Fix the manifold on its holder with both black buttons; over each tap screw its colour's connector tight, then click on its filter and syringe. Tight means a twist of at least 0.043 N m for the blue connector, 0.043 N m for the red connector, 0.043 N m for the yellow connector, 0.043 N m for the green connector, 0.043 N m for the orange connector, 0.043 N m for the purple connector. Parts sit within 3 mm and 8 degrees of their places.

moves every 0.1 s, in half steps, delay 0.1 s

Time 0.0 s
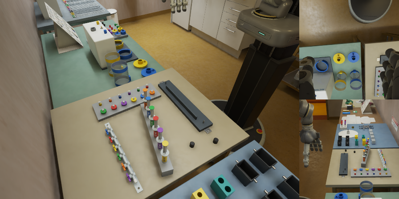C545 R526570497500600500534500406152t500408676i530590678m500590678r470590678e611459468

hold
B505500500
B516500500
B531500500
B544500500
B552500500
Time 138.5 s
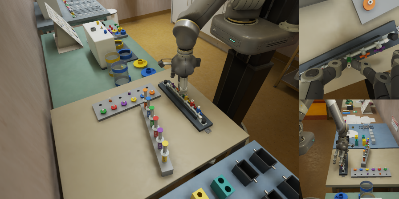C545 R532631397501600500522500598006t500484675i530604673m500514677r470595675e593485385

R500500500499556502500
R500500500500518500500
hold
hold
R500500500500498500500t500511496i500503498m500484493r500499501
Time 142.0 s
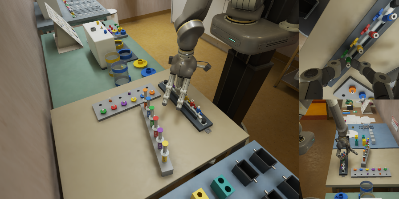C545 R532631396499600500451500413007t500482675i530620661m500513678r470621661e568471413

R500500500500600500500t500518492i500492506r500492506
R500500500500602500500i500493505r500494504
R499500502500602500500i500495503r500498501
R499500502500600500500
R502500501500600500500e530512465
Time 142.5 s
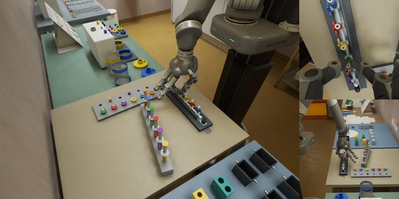C545 R532631396500600501401500490006t500483675i530607671m500512677r470606672e575473405

R502500501500602500500
R502500501500602500500i500505497r500504497
R502500501500600500500
R502500501500600500500
R502500501502602501500e541526460
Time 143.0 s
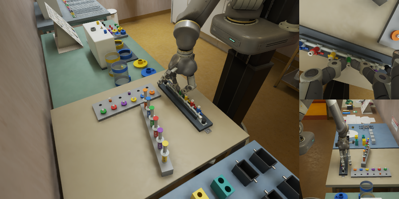C545 R532631397501600500445501583006t500483675i530606671m500513677r470602674e584478394

R500500500502602501500
R500500500500600500500
R500500500500602500500
R502498501500594500500
R503500499500558500500
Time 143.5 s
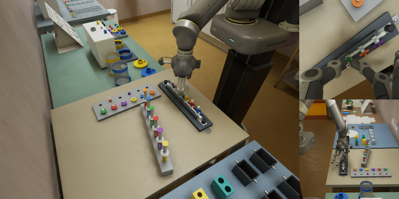C545 R532631397501600500539500592005t500484675i530608670m500513678r470602674e594486384

hold
R501500498500502500500
hold
Rt500512495m500479490r500505497
R503500499500500500500t500504498m500493497r500502499
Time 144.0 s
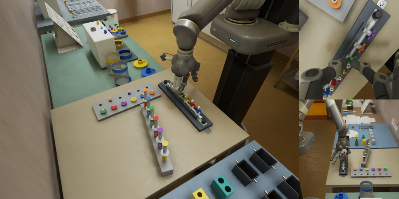C545 R532631397500600499555500584005t500484675i530608670m500513678r470602674e595487383

Rt500499500m500501500r500501500
Rt500498500m500502500r500499500
R501496498t500497500m500503500
R500484500t500496500m500503500
R499468502t500493501i500508494m500507500r500512493
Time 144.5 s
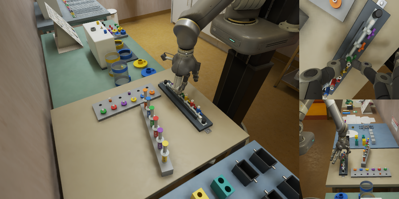C545 R532630396500600499555500584011t500481675i530608670m500516678r470601674e596487383

R489450502500494500500t500495501i500507495r500516489
R471442500500484500500i500512490r500513491
R438450500501464498500
R408462497501446498500i500509493r500512490
R390480497500436500500t500499500i500508493r500509492e418506508
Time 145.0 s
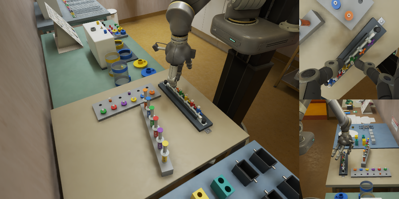C545 R519616396501600500531500595023t500476676i530616664m500522678r470617664e592480391

R384492498500430500500i500508493r500508493
R381498499500430500500i500505496
R381500499499430502500i500505496
R381500499499430502500i500505496
R384500498499430502500
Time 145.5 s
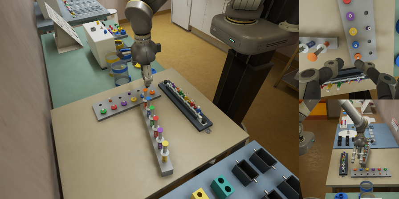C545 R490615396501600501470500595023t500476676i530622659m500522678r470623659e570485393

R382502497499432502500
R384506498497432501500r500502498
R394518497497436501500
R406532498499444502500
R430548497499458502500r500503497
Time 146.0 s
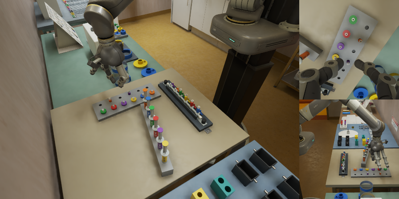C545 R456619396501600501416501554024t500476676i530625657m500522678r470622659e540500402

R452558497498472503500e456554505
R473556497498484503500
R488550497499492502500
R497538498
R499526497499500502500
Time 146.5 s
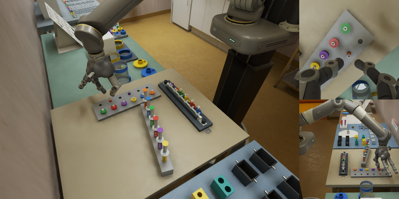C545 R448632396501600501408501540024t500476676i530625657m500522678r470622659e532511402

R501512498
hold
R502500501
hold
R501502498
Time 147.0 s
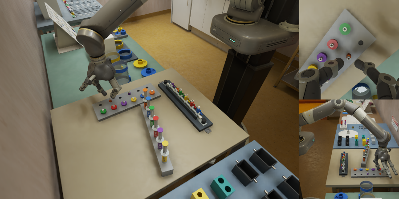C545 R448634395500600500408500540024t500476676i530625657m500522678r470622659e532513402

R499510497
R499520497
R501526498499500502500
R500526500
R502520501
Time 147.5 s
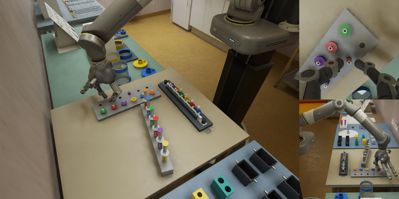C545 R448639395500600500408500540024t500476676i530625657m500522678r470622659e531515402

R500514500
hold
R500502500
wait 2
Rt500504500m500495500r500502498
hold
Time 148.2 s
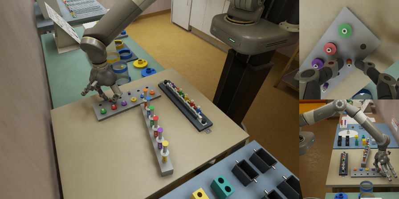C545 R448641395500600500408500540022t500476675i530625657m500522678r470622659e530516402

Rm500495500
Rt500504500m500495500
Rt500504500m500495500
Rm500495500
Rt500504500m500495500
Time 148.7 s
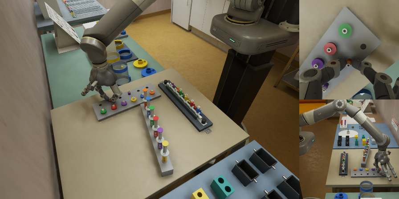C545 R448641395500600500408500540010t500481676i530625657m500515678r470621660e530516402

Rt500501500i500499501m500497499
Rt500504498i500496503m500493496r500500499
Rt500506497i500493506m500489494r500496503
R500492500i500493506m500489495r500493506
R500476500t500507498i500492506r500494505
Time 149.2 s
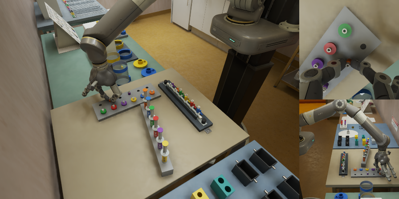C545 R448641395500600500408500540007t500482675i530620661m500512677r470616665e530516402

R500454500500498500500i500492506m500490497r500495503
R503434499i500492506r500496503
R511416502500494500500i500492505r500498501
R519400503500488500500i500492505r500501499
R537394505500480500500
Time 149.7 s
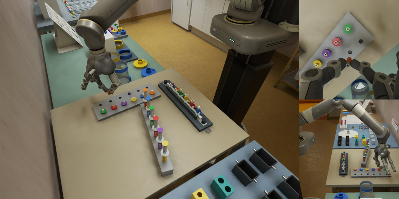C545 R450624395499600499407499536007t500482676i530608670m500513678r470607671e534507403

R558402510501466498500t500507497i500494503r500497502e560414518
R583424512501452498500i500495503r500495503e567412525
R604456513500442500500e571414537
R617480515498434499500i500496502r500498501e570422543
R620492517501432498500i500498501r500498501
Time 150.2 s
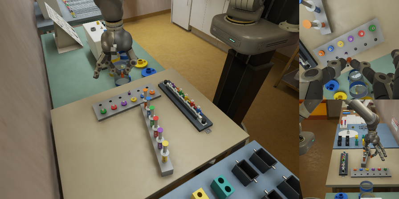C545 R475603398498600498401498488007t500482675i530600674m500513678r470603673e556478413

R620498517500430500500
R622502515500430500500i500498500r500498501
R620504517500432500500
R620508517500432500500
R612522516502436501500i500498501r500498501
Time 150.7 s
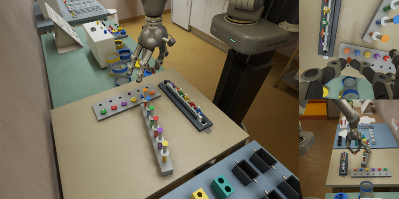C545 R509604403498600496430496429007t500482675i530596675m500513678r470601674e573463429

R597542513502446501500
R574560508500458500500
R547568505500472500500
R526566505501486498500
R512558503499494497500
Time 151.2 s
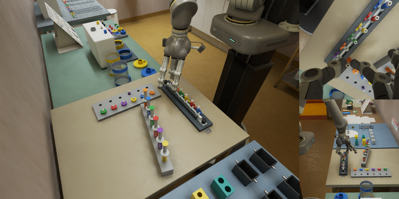C545 R527620405498600496459496409007t500482675i530595676m500513678r470600674e571464427

R506546502
R502532501
R500518500
hold
R500500500
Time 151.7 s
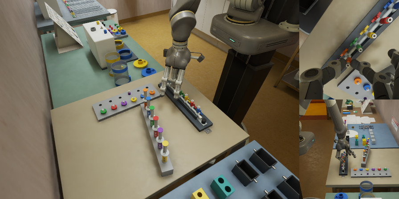C545 R527628405499600496460496409007t500482675i530595676m500513678r470600674e564468424

hold
R500500500
R500502500503500499500
R498502499508500498500
R499502497512500496500
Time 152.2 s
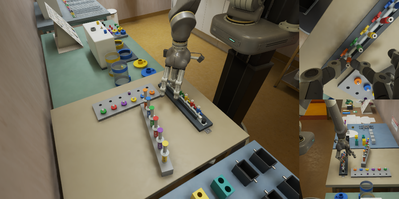C545 R527628405500600498460498408007t500482675i530595676m500513678r470600674e565469422

R499502497512500496500
R498502499511500495500
R498502499511500495500e509514465
R498504499509500497500
R501506498
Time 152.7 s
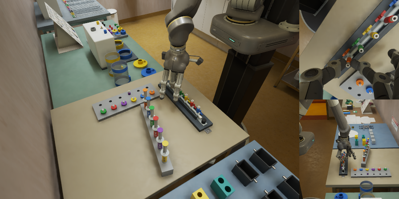C545 R527629405504600509460510409007t500482675i530595676m500513678r470600674e567472413

R500508500
R499508502
R500498500
hold
hold
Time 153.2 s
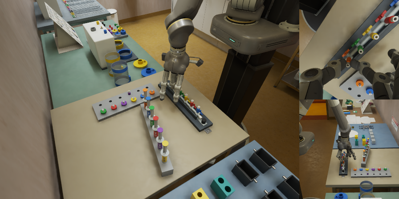C545 R527629405504600509460510409006t500483675i530595676m500512678r470600674e567472413

hold
hold
hold
R499502502500528500500t500509497m500488495r500499500
R498502503499558502500t500511496m500485494
R498502503499578502500r500498500
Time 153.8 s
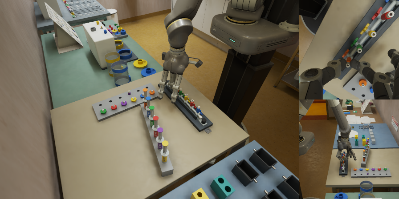C545 R527629405505600508447510416006t500483675i530595676m500512678r470599675e566472412

R499502504497594501500r500497501
R499502504498602503500m500484493r500496502
R501502503499604504500
R502502504499602504500e518504480
R502502504499602504500
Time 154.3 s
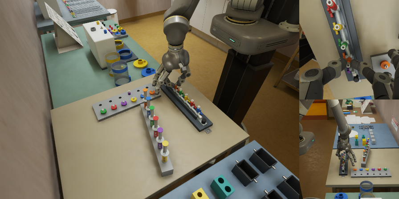C545 R527629406506600500400506501005t500483675i530595676m500512678r470595676e569473409

R503502502499602504500
R503502502502602504500
R504502501503602502500
R504504501503602502500e536518456
R504504501503602502500
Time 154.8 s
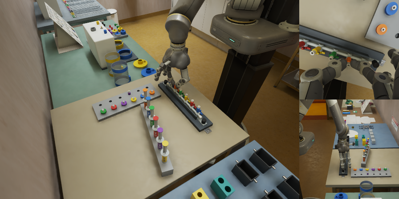C545 R527629406502600498446502584005t500484675i530595676m500513678r470594677e577476400

R504502498503602502500
R504504498502602501500
R504504498500602500500
R503502499500602500500
R503502499500596500500
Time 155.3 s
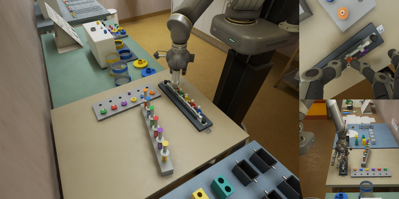C545 R527629406500600499540501591005t500484675i530595676m500513678r470594677e586483389

R502504497500560500500e522528467
R501502498
hold
hold
Rt500505498m500491497
R501500498501492498500t500501500m500499500
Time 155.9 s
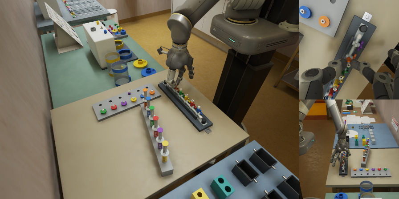C545 R527630406499600499563501578005t500484675i530595676m500513678r470594677e589486385

R500494500501470498500t500498500m500501500
R500490500500444500500t500497500m500502500
R502490501500420500500m500502499
R500492500500406500500t500498500
R498496499500402500500
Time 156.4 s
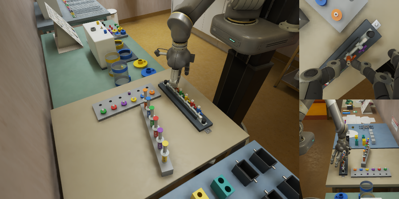C545 R528628406500600500518500598011t500481675i530595676m500515678r470594677e585479393

R497498501500400500500i500511494m500502500r500511494
R500498500500398500500i500517491m500502500r500517491
R500500500500400500500i500517490r500517490
R500500500501400498500i500516489r500516489
R498500499501400498500t500499500i500514490r500514490
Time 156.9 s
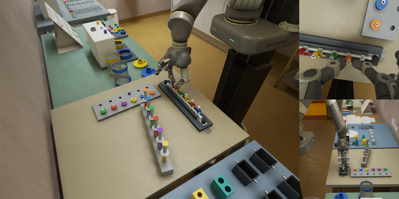C545 R527627406500600500435500576014t500480675i530609669m500518678r470609669e578474403

R500500500498400499500t500499501i500511492r500511491e477488531
R500498500498400499500i500506495
R501500498500400500500r500503497
R499500497500400500500i500501499
R500500500500400500500i500504496
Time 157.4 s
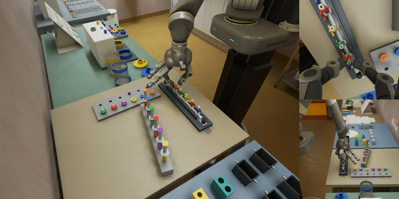C545 R527627405500600500401500488015t500479676i530622659m500518678r470624658e572470412

R502502501500400500500
R502510501500400500500
R500516500500408500500
R500512500500444500500
hold
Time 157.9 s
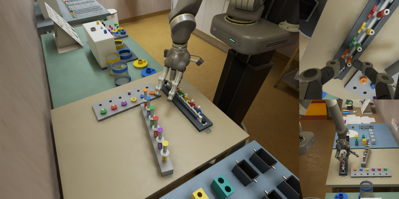C545 R527629405500600500453500411015t500479676i530622659m500518678r470624657e565470419

hold
hold
Rt500505500i500503498m500497500
R500500500500504500500m500496500
Rt500506500
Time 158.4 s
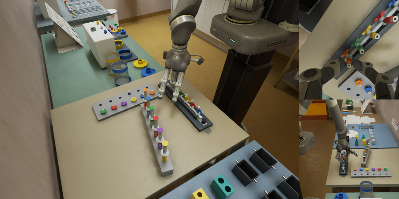C545 R527630405500600500460500408012t500481676i530623658m500517678r470624657e564470420

R500500500500506500500t500501499m500499500
R498500499500524500500t500506498i500498501m500492497r500498502
R498500499500546500500t500511495i500493506m500483493r500495505
R500500500500572500500t500515493i500492506m500477489r500493506
R501500503500594500500i500492506r500492506
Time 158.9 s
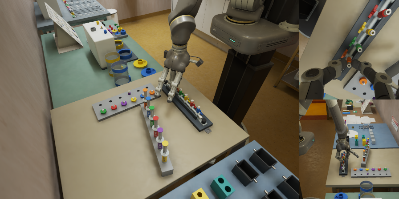C545 R527630405500600500442500418008t500483676i530622659m500515678r470623658e565470418

R501500503500602500500t500515494i500492506m500478490r500492506
R500500500500600500500i500492505r500492506e523508465
R500500500500600500500i500492505r500492505
R499500502500602500500i500492505r500492505
R501500503500602500500i500492504r500492505
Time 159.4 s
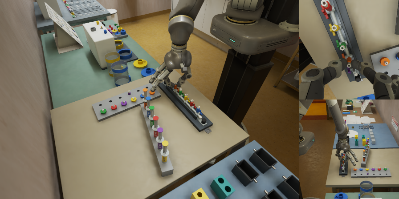C545 R527630406500600500401500510006t500484676i530608669m500514677r470609669e572473408

R499500502500600500500i500493504r500492505
R502500501500600500500i500493504r500492504e529518459
R502500501500602500500
R502500501500602500500i500495503r500496502
R502500501500602500500i500496502r500496502
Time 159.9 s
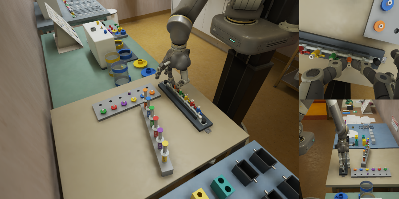C545 R527630406501600499455501589006t500484676i530598674m500514677r470598675e579478397

R502500501502602501500
R502500501502600501500
R502500501500600500500
R502500501500594500500
R503500499500558500500e523524472
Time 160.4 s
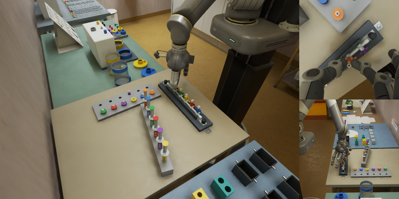C545 R527630406500600500541500591006t500484676i530595676m500514677r470595676e586484388

R503500499500518500500
hold
hold
Rt500508497m500489496
R502498501500492500500t500501500m500499500
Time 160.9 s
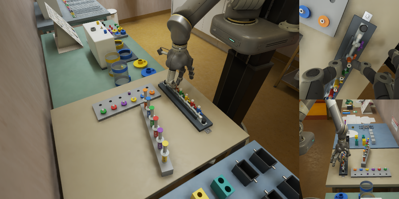C545 R527630406500600500563501577006t500484676i530595676m500514677r470595677e589487384

R502492501500468500500t500498500m500501500
R500488500500444500500t500497500m500502500
R499488502500422500500m500503499
R499492502500406500500m500502500
R500496500500400500500t500498500i500510495r500510495
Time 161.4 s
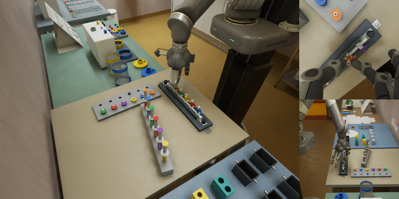C545 R527628406500600499518501598012t500481676i530595676m500517677r470595677e585479393

R498498499500398500500i500519489m500501501r500517491
R498500499500400500500i500520488r500521487
R498500499500400500500i500518488m500501500r500518487
R500500500501400498500i500511492r500512490
R500498500501400498500i500507494r500508493
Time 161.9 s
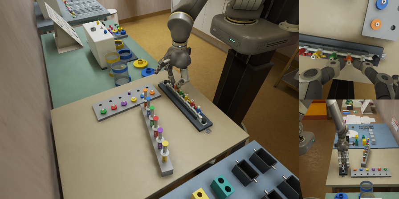C545 R527628406500600500435500576015t500480676i530617664m500518678r470615664e578474403

R500498500500400500500i500504497r500505496
R500500500500400500500e480490530
R500500500500400500500
R499500497498400499500
R500500500500400500500
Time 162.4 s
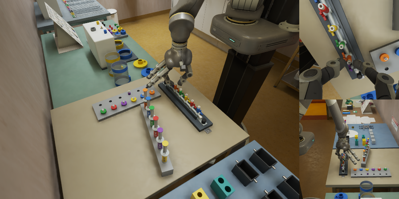C545 R527628405500600500402500478016t500480676i530624657m500518678r470624657e570470414

R500502500500400500500
R501508498500400500500
R500516500500408500500
R502512501501446498500
R500504500500484500500
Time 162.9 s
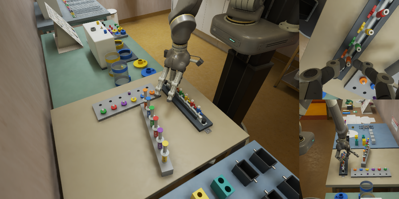C545 R527630405500600501458500409016t500480676i530624657m500518678r470624657e564470420

R500500500
hold
Rt500505500m500496500
Rt500506500m500495500
R500500500500502500500
